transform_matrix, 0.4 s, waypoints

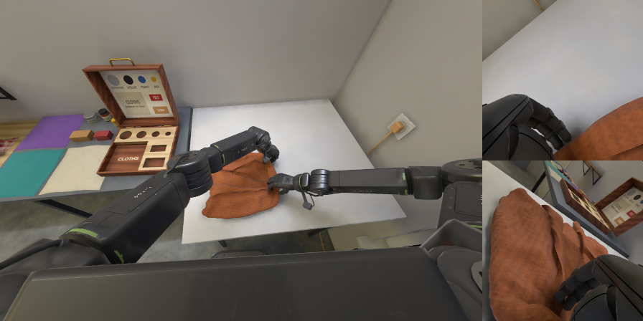R 386 -163 817, 7 13 -99, 44 88 15, 26, tips 13 20 105, 17 59 106, 3 59 105, -10 59 102, -24 60 92. L 534 -156 816, -6 14 -99, -37 92 15, 27, tips 12 -20 104, 17 -59 105, 4 -59 106, -10 -58 103, -23 -61 92. Base. Head -3 56. Camera 125 -6 1450, 55 -3 -83, -5 -100 0
right matrix: -0.893 0.445 0.068 0.386 0.450 0.883 0.130 -0.163 -0.003 0.147 -0.989 0.817; gripper: 0.026; thumb: 0.013 0.020 0.105; index: 0.017 0.059 0.106; middle: 0.003 0.059 0.105; ring: -0.010 0.059 0.102; little: -0.024 0.060 0.092
left matrix: -0.928 -0.367 -0.060 0.534 -0.372 0.918 0.136 -0.156 0.006 0.148 -0.989 0.816; gripper: 0.027; thumb: 0.012 -0.020 0.104; index: 0.017 -0.059 0.105; middle: 0.004 -0.059 0.106; ring: -0.010 -0.058 0.103; little: -0.023 -0.061 0.092
base: 0.000 0.000 0.000
head: -0.052 0.980

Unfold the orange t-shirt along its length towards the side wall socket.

right matrix: -0.893 0.448 0.045 0.382 0.451 0.888 0.086 -0.168 -0.002 0.098 -0.995 0.876; index: 0.018 0.059 0.106; middle: 0.003 0.060 0.105; ring: -0.011 0.060 0.102; little: -0.023 0.060 0.092
left matrix: -0.902 -0.430 -0.040 0.530 -0.432 0.898 0.085 -0.139 -0.001 0.094 -0.996 0.880; ring: -0.010 -0.059 0.103
